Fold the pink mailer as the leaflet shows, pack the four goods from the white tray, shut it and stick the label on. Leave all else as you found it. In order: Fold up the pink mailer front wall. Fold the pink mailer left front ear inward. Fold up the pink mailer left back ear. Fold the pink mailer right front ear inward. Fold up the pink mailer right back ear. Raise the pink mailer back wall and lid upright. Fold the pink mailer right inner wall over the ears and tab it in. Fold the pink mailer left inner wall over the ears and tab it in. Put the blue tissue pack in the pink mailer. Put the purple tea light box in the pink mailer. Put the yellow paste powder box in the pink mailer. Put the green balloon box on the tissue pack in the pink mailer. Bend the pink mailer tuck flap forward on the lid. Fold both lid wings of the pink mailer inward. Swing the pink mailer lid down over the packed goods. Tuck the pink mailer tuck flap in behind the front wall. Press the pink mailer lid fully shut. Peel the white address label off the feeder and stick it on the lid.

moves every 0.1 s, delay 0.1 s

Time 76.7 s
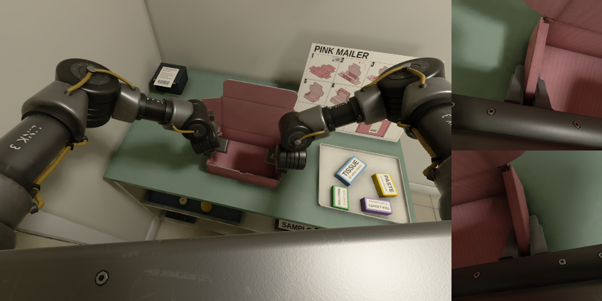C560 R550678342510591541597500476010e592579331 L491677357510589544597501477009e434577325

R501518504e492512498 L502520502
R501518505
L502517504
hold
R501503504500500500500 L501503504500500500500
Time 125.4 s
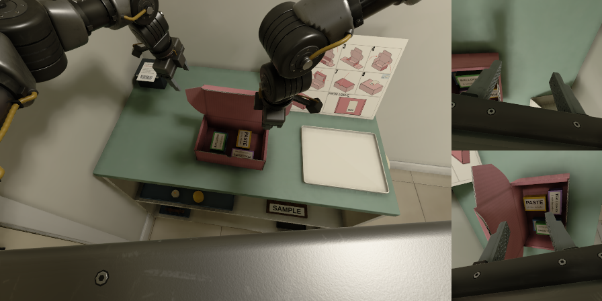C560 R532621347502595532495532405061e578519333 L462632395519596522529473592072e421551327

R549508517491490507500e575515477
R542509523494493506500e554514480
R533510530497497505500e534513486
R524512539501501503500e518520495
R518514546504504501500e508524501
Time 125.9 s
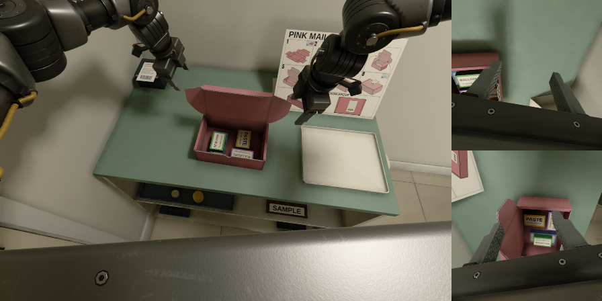C560 R553625357489598518505519402072e609526324 L462631395519596522529473592072e420551327

R515515550506505501500
R513515548506505501500
R509509531504504500500
R502503513
hold
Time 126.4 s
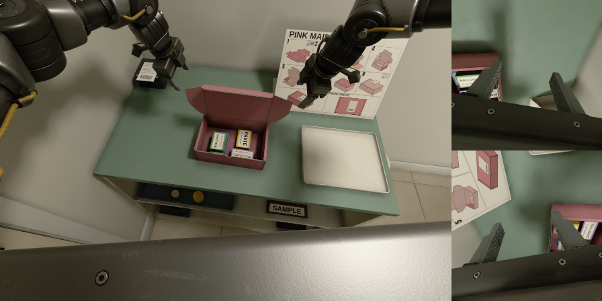C561 R561632378488596525498525403072e611536326 L462631394519596522529473592072e421551326

hold
hold
hold
hold
R500500500 L501500501
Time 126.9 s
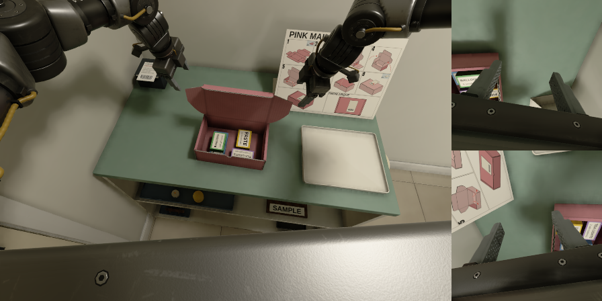C560 R560631379489596526497526404072e610536326 L462631395519596522529473592072e421551327

hold
hold
hold
R495500504499499500500 L504500499498499501500
R490501507498498500500 L509501499497499501500
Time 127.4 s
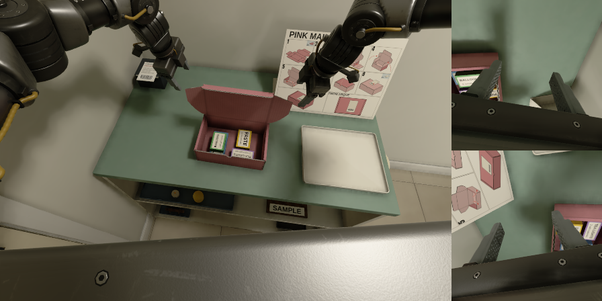C560 R560631379489596526497526404072e610536326 L462631395519596522529473592072e421551327

R486501507498498500500 L512500499497499501500
R488501503 L509500498
R491499498 L506500495
R495499493 L502500492
R495499490 L501500489
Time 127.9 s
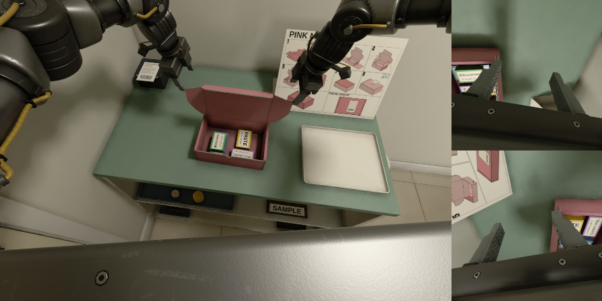C561 R555632380488596524500524403072e605536328 L466632394518597519528477593072e427551327

R494499488 L502500487
R492500486499500501500 L503500484499500499500
R489500484498500502500 L506501481497501499500
R483501482495500502500 L510501477495501499500
R479501482494500503500 L515502476493501500500
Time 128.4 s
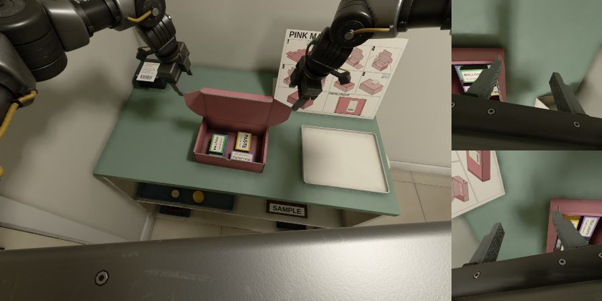C561 R554632374489597522501523403072e606536328 L466632388517597518529478593073e421551327

R473502485493500503500e485500507 L520503477492500500500
R473504488492500502500e479499509 L522504480492500500500
R471504492491499502500 L526503483491501500500e528495502
R471503495492499502486 L526503485492501500485e533493502
R475505496493500502500 L522503488493500501500e530496502
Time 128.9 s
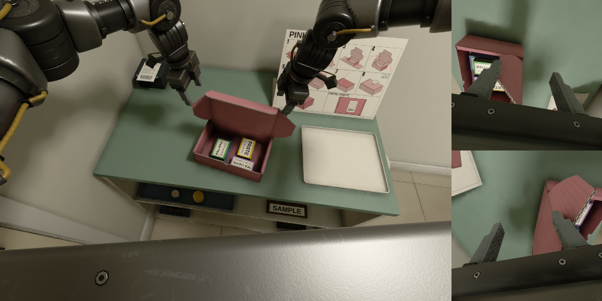C560 R543633367486599510502510401072e598536332 L475633378516599505531490595073e427550328

R482507496495500502500 L515506490495500501500
R490508496 L507507494497500500500
hold
hold
hold
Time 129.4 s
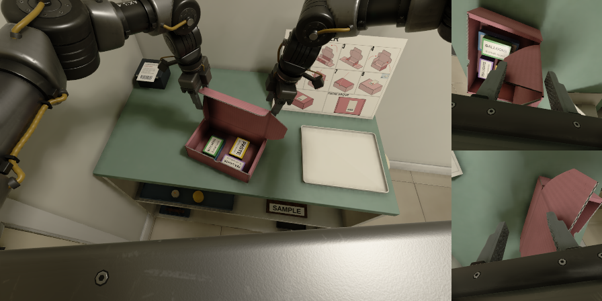C560 R535635366484599502503502400058e592538334 L481635374515599498532497595058e436550328

L501499499500500500500
hold
hold
hold
hold
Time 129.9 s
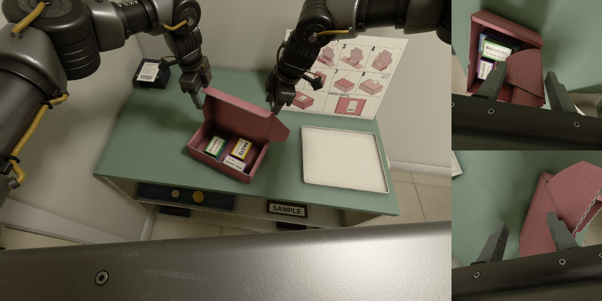C560 R535635366484599503502503400058e592538334 L482635374515599498532497595058e436550328

hold
hold
hold
R503498499500502500474
R517491493503513499500
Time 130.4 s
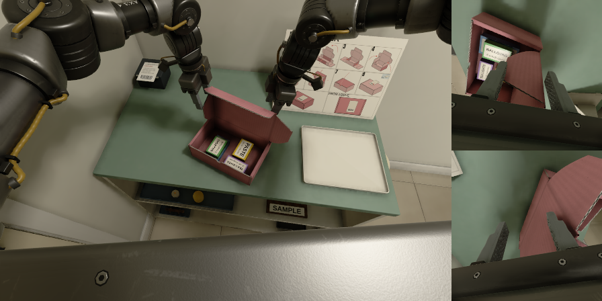C560 R535635366484599503502503400058e592538334 L482635374515599498532497595058e436550328

R532483486505525498500
R536478477504533500500
R530479470501535503500
R515486465499533504500
R500495464499528503500e510496494
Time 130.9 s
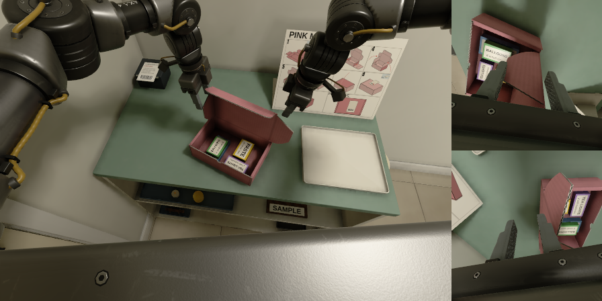C560 R547628358487598513463507408032e607535328 L481635374515599498532497595058e436550328

R491506470499521501500
R491515479499514500500
R495524490499507500500
R499527497500502500468
R502520500
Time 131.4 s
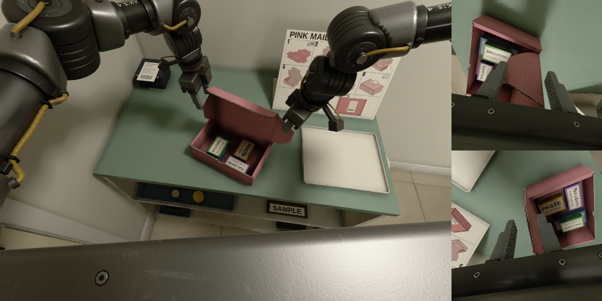C560 R546631345489598516435505424032e609537328 L482635374515599498532497595058e437550328

R501509500500500500500
hold
hold
hold
hold
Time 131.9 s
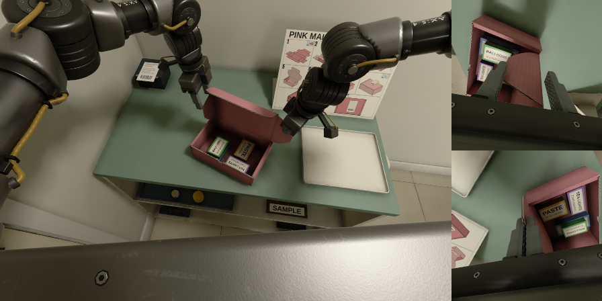C560 R546637345489598516434505425002e608541328 L482635374515599498532497595058e436550328

hold
hold
hold
R499498500
hold
hold
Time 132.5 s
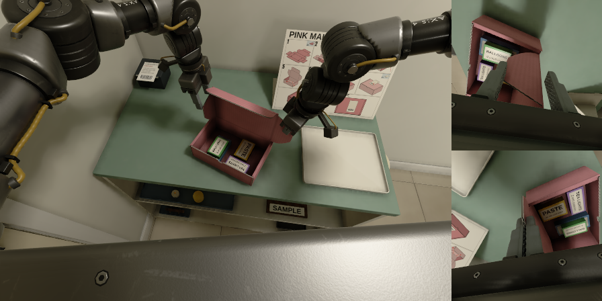C560 R546636345490598516434505425002e608541328 L482635374515599498532497595058e436550328

hold
R502499507500497501500 L501500502500500500516
R503499515500493501500 L501500504
R504499519500491500500 L502500505
R504500520501492500500 L502500505
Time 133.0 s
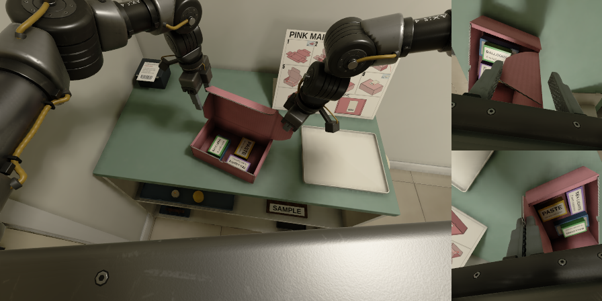C560 R547636349488598515439504421002e609541328 L482635375515599497532498595074e437550328

R503500520501492500500 L502500505
R503500519501492500500e497496501 L501499504
R502499520501491500500e495495502 L501499502
R502499520501491500500e496497502
R501499520501492500500e496500502
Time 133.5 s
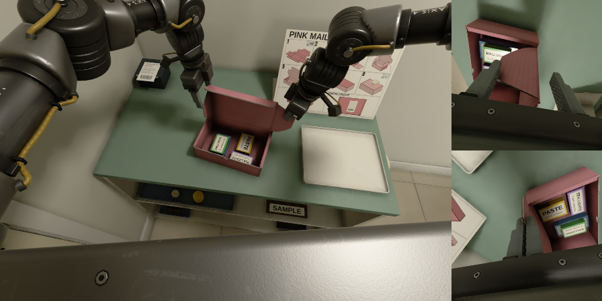C560 R548636359486598513451505413002e608540328 L482635377515599497532498595074e441550328

R500499519500492500500
R499499520500492500500
R499498519501492500500
R500499512501495500500 L500500500
R500499505
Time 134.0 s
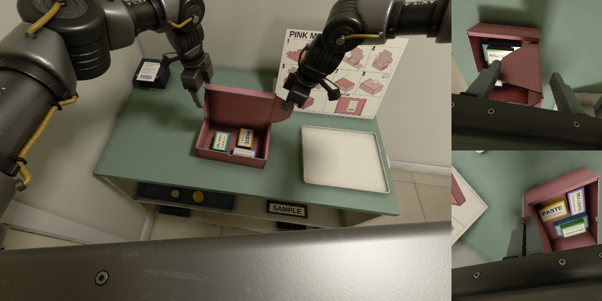C561 R548636368484598511464505407002e605540329 L482635377515599497532498595074e441550328

hold
hold
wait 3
L500500499
hold
hold
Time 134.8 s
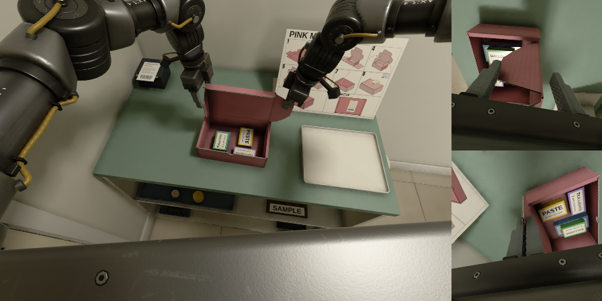C561 R548636369484598511464505407002e604540330 L482635377515599497532498595074e441550328

hold
L500500498500501500484
R500500499500500500511 L500501497
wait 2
R500500500 L500500499
R501499500
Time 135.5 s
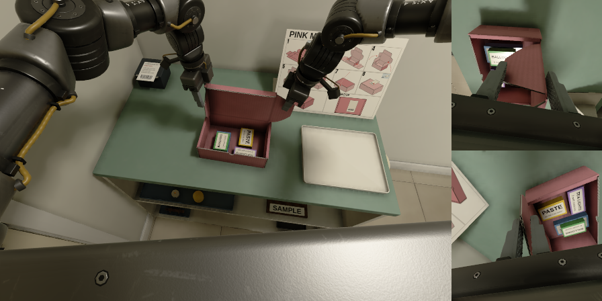C560 R548636369484598511464505407013e604540330 L483635376515599497533498594058e440550328

R505497499501501503500
R510496498502502505500
R509497498
hold
R500499500
